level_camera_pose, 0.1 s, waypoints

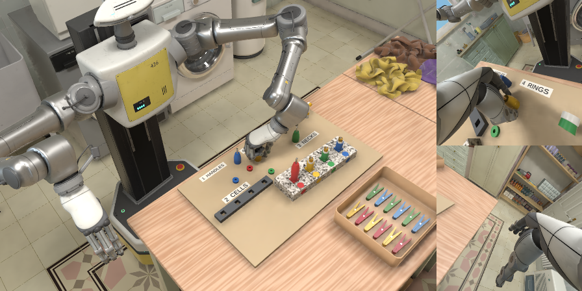R -322 827 491, 0 100 0, 58 0 -81, 104, tips 9 -10 133, 25 112 135, 7 113 135, -11 113 131. L 77 1040 915, 0 100 0, 98 0 17, 20, tips 14 -25 134, 16 -77 136, 7 -47 80, -11 -44 71. Base. Camera 1076, -4 73 68, 100 6 0
R420707373500600500558500419104t500500500i500500500m500500500r500500500 L519760479500600500598500517020t500500500i500500500m500500500r500500500 B500500500

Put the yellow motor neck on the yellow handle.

R420707373500600500559500419104 L519760479500600500598500519009t501494500i500509499
